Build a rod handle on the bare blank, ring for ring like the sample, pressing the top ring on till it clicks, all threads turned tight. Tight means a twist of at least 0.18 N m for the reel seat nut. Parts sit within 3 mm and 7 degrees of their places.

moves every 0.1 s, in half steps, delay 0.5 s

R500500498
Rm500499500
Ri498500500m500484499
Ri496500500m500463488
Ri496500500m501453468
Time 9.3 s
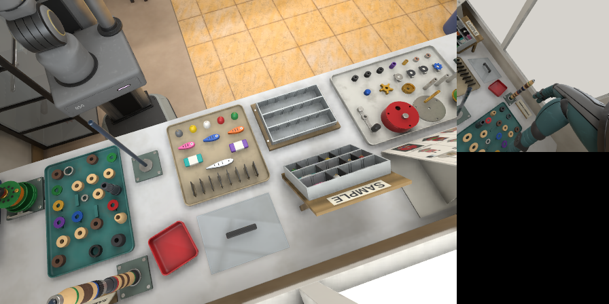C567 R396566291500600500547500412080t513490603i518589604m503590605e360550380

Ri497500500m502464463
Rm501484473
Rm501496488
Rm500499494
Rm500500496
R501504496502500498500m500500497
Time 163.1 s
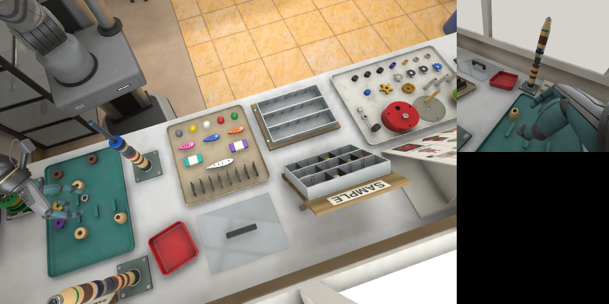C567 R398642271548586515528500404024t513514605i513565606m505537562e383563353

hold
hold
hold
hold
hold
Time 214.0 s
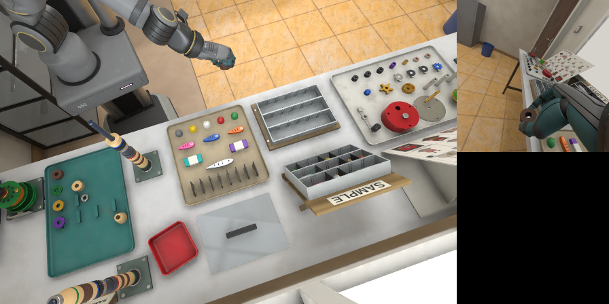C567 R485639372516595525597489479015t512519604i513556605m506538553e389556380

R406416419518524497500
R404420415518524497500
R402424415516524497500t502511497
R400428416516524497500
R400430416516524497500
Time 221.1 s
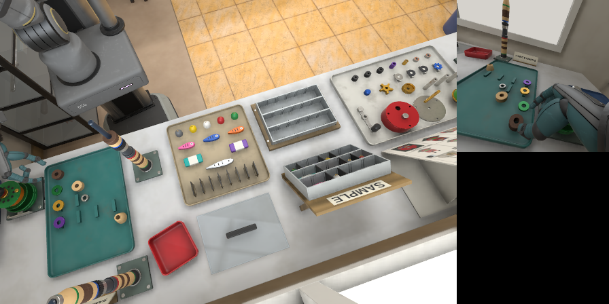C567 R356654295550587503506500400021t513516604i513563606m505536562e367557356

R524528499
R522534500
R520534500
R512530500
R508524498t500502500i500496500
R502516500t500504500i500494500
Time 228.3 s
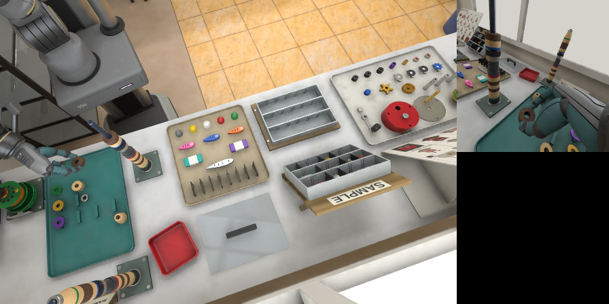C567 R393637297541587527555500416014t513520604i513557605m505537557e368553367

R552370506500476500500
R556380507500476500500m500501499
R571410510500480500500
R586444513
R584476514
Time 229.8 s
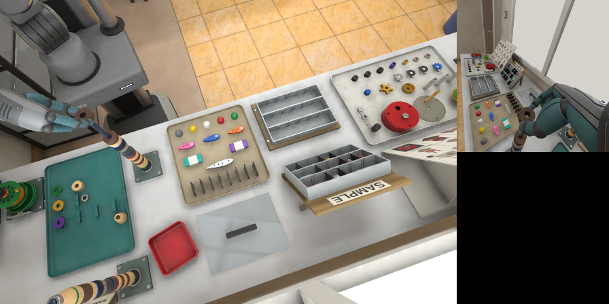C567 R427591302532586539577500436014t513520604i513557605m505538553e368551374

R499500496
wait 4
R498506498
R498512498
R498520498
R500524498
R500532498
R500544498
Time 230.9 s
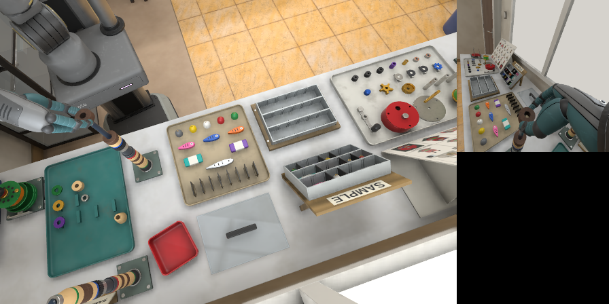C567 R427591302532586539577500436014t513520604i513557605m505538553e368551373

R500564500
R500580498
R498578500
R498564498
R498540500
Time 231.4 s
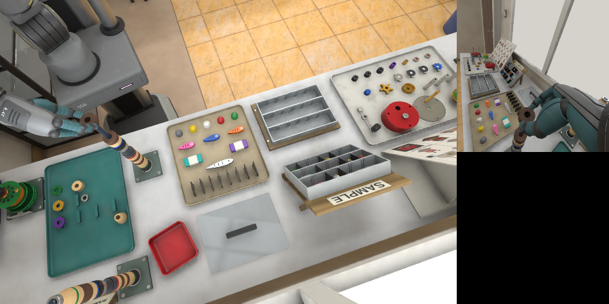C567 R427595302532586539577500436014t513520604i513557605m505538553e368551373

R500522500t501509498i500492498
Rt500503500i500497500
R500502498t500499500i501500500
R500500498t500498500i501501500
Rt500498500i500502500
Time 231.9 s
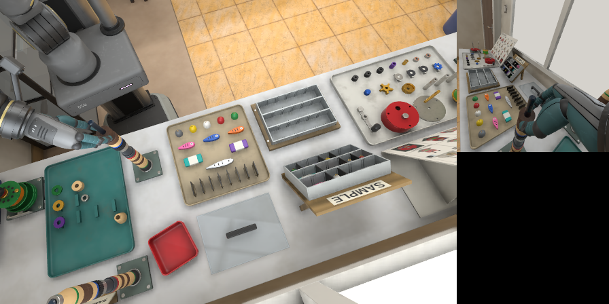C567 R426608302532586539577500436014t513520604i513557605m505538553e370552372

Rt500498500i500502500
Rt500496500i500505500m500500501
Rt500497500i500504500m500499505
Rm500498506
R497498496t500499500i499502500m500499506
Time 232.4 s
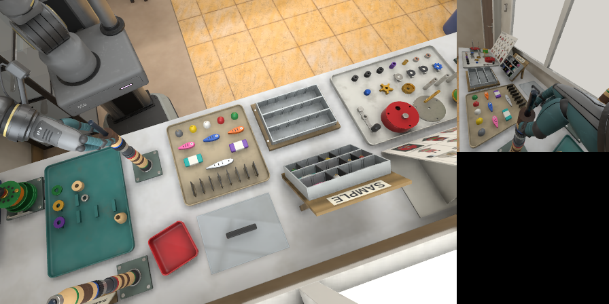C567 R426610302532586539577500436017t513518604i514559606m505538553e370552371

R489496488t500498500m500500505
R477498476
R454512464500504500500t500499500
R431532459500508500500m500500501e514508477
R413560460500512500500e511510475
R401582465500516500500
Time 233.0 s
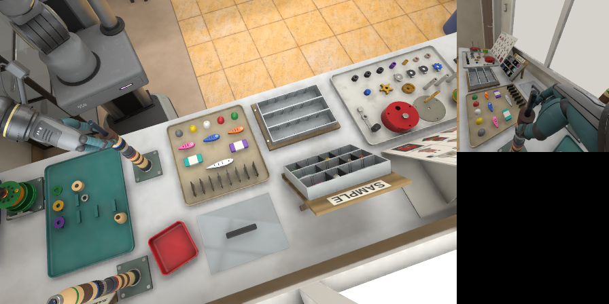C567 R426610302532586539577500436022t513515604i513564606m505536559e370552371

R396596470498518500500
R395600472498518500500
R395602474498518502500
R395604474500518502500
R395604474500518502500
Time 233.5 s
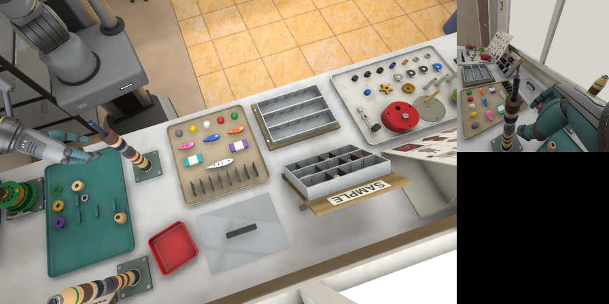C567 R418614296534586538575500433024t513514604i513565606m505536562e372553368

R395604474500518500500
R397602474500518500500
R402598477500518500500
R418580479500514502500
R440560485498510502500
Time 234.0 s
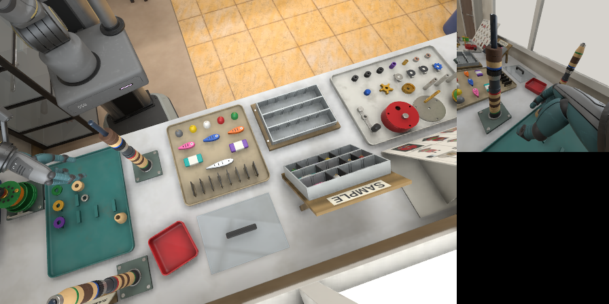C567 R396635290538586533566500424024t513514604i513565606m505536562e373558357

R464536491
hold
R493506497500502500500
hold
hold
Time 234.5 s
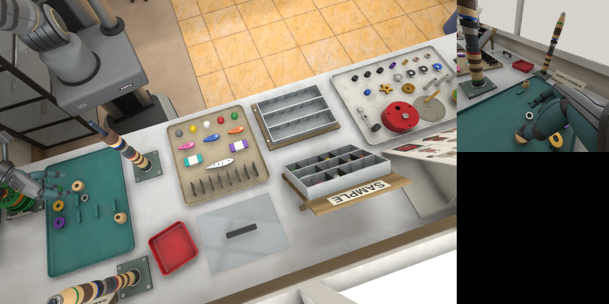C567 R379652285542586529557500418024t513514604i513565606m505536562e372565345

hold
R505504503e510502500
R512510508
R519520513
R524528516
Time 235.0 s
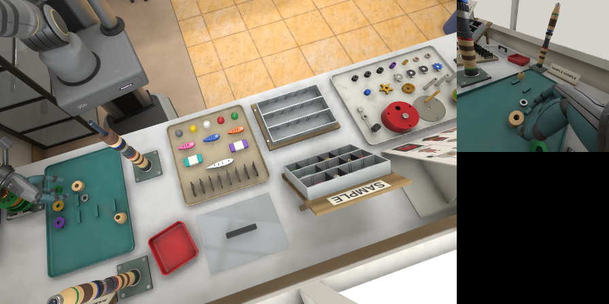C567 R374656284542587527555500417024t513514604i513565606m505536562e371568342

R519530513
R514528507t500503500i500497500
R507520503t500505500i500494500
R502512500t500505500i500494500
Rt500505500i500494500
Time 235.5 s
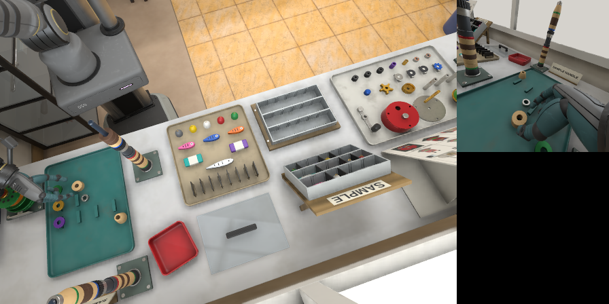C567 R376658285542587527555500416024t513514604i513565606m505536562e372568342

R500500500t500504500i500494500
R500486500t500499500i500497500
R502466502t500504499i501495498
R513434504500498500500t500509498i501491497m500500498
R528406507500494500500t501512497i501490497m500500497
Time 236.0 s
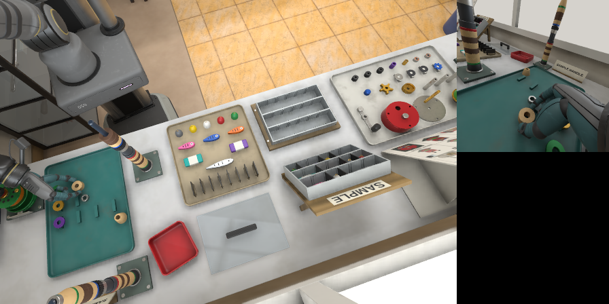C567 R378663286542587528555500416017t513518605i513559606m505536562e373569341

R545386513500490500500
R556378517500486500500t501511498i501490498m500500497
R565376522500486500500m500500497
R569376521502484500500
R570374523502484500500i502489497m500500497
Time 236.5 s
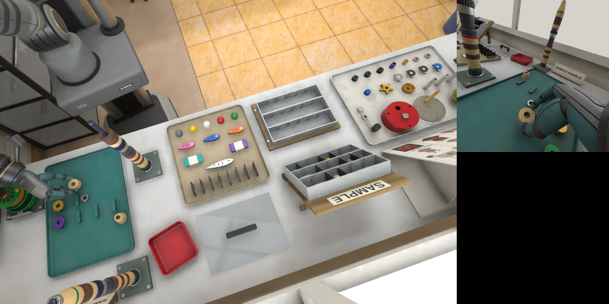C567 R379657287542587528555500417015t512519604i513556605m505536561e373567343

R572374522502484498500
R570374523500484498500
R571374521500484498500m500500498
R569374521500484500500
R571376521502484500500
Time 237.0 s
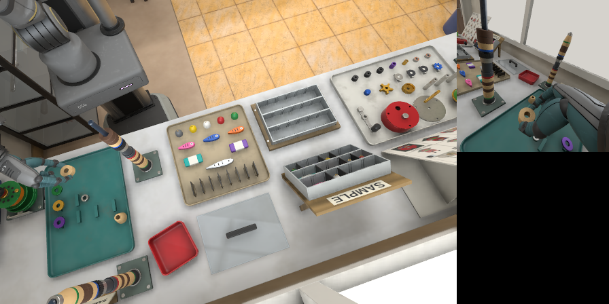C567 R390634290539587531562500422014t513520604i512557605m505536557e371557359

R574380522502484500500m500501499
R576388524502482498500
R585412528
R592438531
R585468528
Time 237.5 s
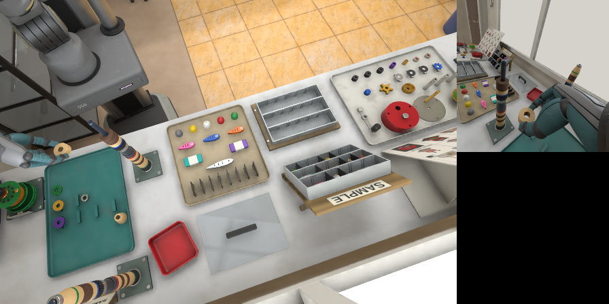C567 R404610295535587535570500429014t512519604i513556605m505537554e367552370

R567488521
R541498512500500500500
hold
hold
R502500500
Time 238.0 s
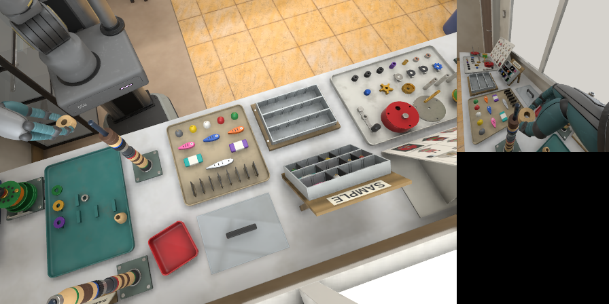C567 R420591300532586538576500435015t512519604i513556605m505537553e367551373

hold
hold
R500506498
R499512496
R499518496
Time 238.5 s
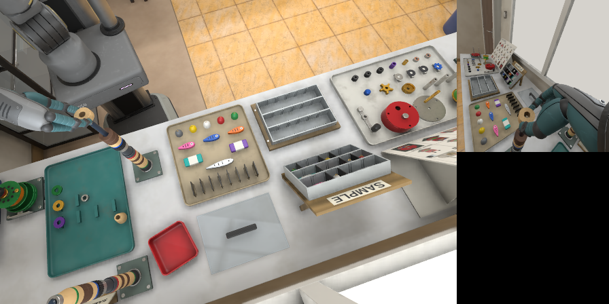C567 R426591302532587538576500435015t512519604i513556605m505537553e367551374

R501522496
R499528496
R500534498
R500550498
R500564498
R500564500
R498554498
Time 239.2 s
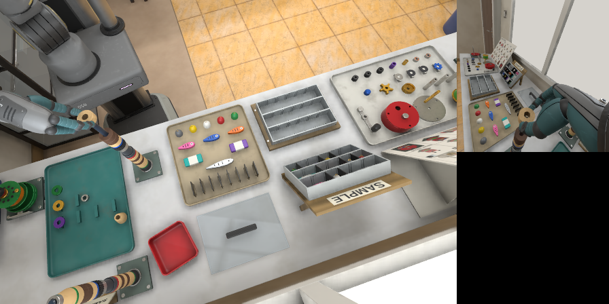C567 R427593302532587538576500435015t512519604i513556605m505537553e368551374

R498536500
Rt502508498i501492498
R500508500t500503500i500497500
Rt500499500i500501500
R500500498t499498500i500501500
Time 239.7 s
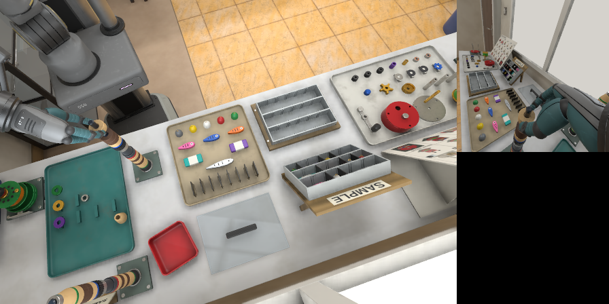C567 R427602302532586538576500436015t512519604i513556605m505537553e369552373

Ri500501500
Rt500498500i500502500
Rt500496500i500506500m500500501
Rm500499505
Rt500498500m500498506
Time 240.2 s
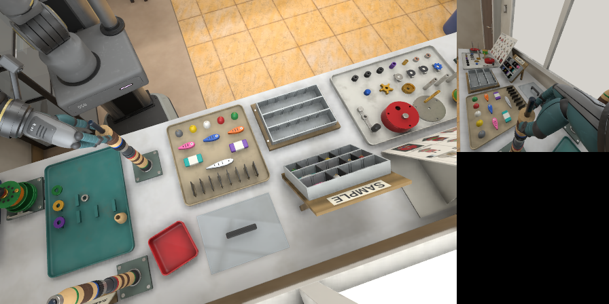C567 R427607302532586538576500435016t513519605i513557606m505537553e369552372

R498498498m500499506
R489496488m500500505
R475496476500498500500t500504500i500496500
R455504466500492500500e521510473
R434518466500484500500t501507499i501493499m500501499
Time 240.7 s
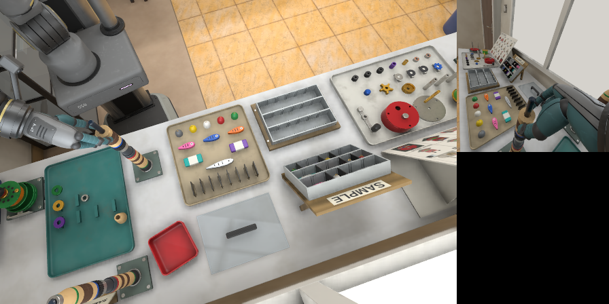C567 R427607302532587538576500436023t512515604i513563606m505537554e369552372

R413540472500472500500t500503500i500498500m500500501
R394560480500462500500t500503499i500496499m500500501
R383576484500454500500t500500501i500501500
R379584485500450500500
R380590483500450500500
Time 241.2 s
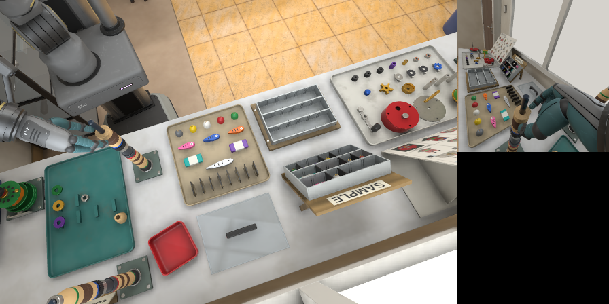C567 R424607299532587539577500436020t512516605i513561606m505536562e370552370

R383594476500450500500
R388598469500452500500
R395602462500452500500
R399604455500454500500e479604396
R405606452500456500500
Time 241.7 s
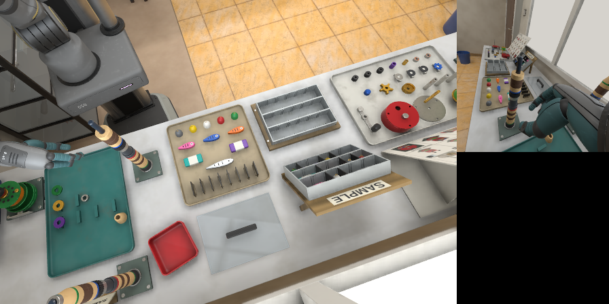C567 R404617295522587545590500456015t513520605i513559605m505536562e374558358

R406606449500456500500
R413602452500458500500
R429586459500466500500
R447564470500476500500
R470536482498486500500
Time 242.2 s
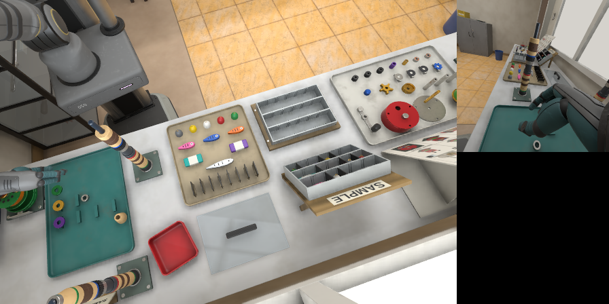C567 R382636289506587550599500487015t513520605i513559605m505536562e373572338

R484518491
hold
hold
hold
hold
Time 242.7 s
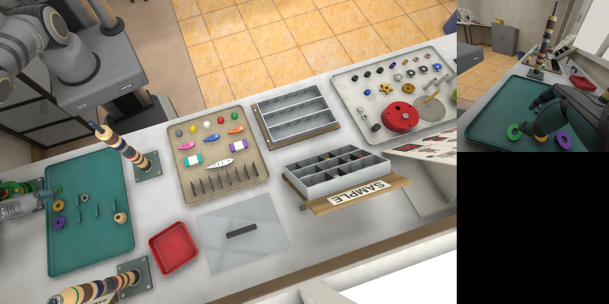C567 R366654280494586550599500513015t513520605i513559605m505536562e364595323

R499502506
R498508513
R498518521
R497526525
R498528521
R499526515
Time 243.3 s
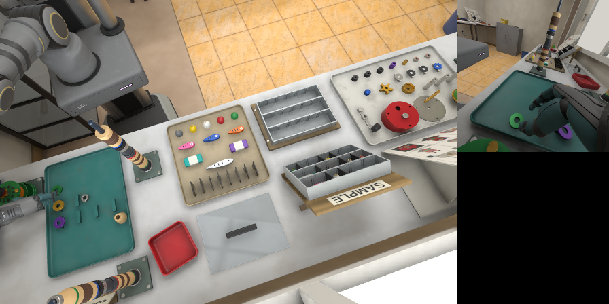C567 R364657279492587549599500516015t513520605i513559605m505536562e362599322

R499518506
R498512502t500505499i500498500
R500506500t500506499i500496500
R500504500
Rt500499500i500496500
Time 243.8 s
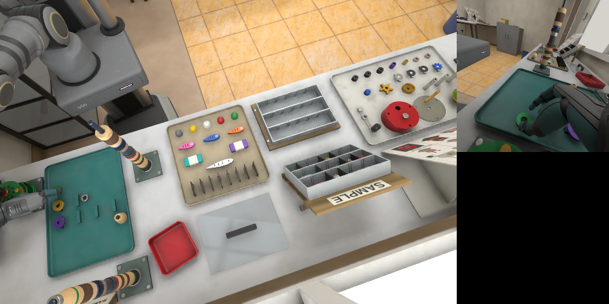C567 R364661283492587549599500516015t513520605i513559605m505536562e364596323

Rt500501500i500498500
Rt500506499i500494499m500500499
R500500500t500511497i501491497m500500497
R500486500t500512497i501489497
R502468502m500500497
